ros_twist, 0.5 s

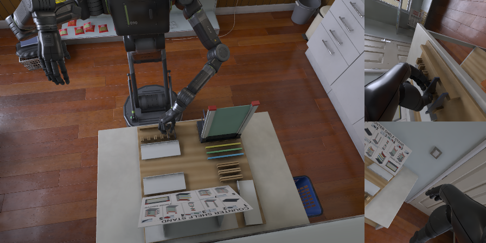R 472 -283 1316, 0 0 -100, 100 0 0, 96, tips 15 -12 123, 21 106 124, 4 106 125, -13 107 122, -28 104 102. L 546 72 864, 54 0 -84, 1 100 1, 13, tips 15 -33 124, 24 -61 126, 6 -61 125, -10 -40 66, -21 -39 59. Base. Camera 1096 19 1981, -47 11 -88, 15 99 4

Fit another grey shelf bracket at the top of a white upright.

right_twist: {linear: {x: 0.000, y: 0.000, z: 0.000}, angular: {x: 0.00, y: 0.00, z: 0.00}}
right_gripper: {position: 0.096}
right_thumb: {thumb_x: 0.000, thumb_y: 0.000, thumb_z: 0.000}
right_index: {index_x: 0.000, index_y: 0.000, index_z: 0.000}
right_middle: {middle_x: 0.000, middle_y: 0.000, middle_z: 0.000}
right_ring: {ring_x: 0.000, ring_y: 0.000, ring_z: 0.000}
right_little: {little_x: 0.000, little_y: 0.000, little_z: 0.000}
left_twist: {linear: {x: 0.001, y: 0.000, z: -0.002}, angular: {x: 0.00, y: 0.00, z: 0.00}}
left_gripper: {position: 0.003}
left_thumb: {thumb_x: 0.000, thumb_y: -0.007, thumb_z: 0.000}
left_index: {index_x: 0.000, index_y: 0.014, index_z: -0.002}
left_middle: {middle_x: 0.000, middle_y: 0.010, middle_z: 0.000}
left_ring: {ring_x: 0.000, ring_y: 0.000, ring_z: 0.000}
left_little: {little_x: 0.000, little_y: 0.000, little_z: 0.000}
cmd_vel: {linear: {x: 0.000, y: 0.000}, angular: {z: 0.000}}
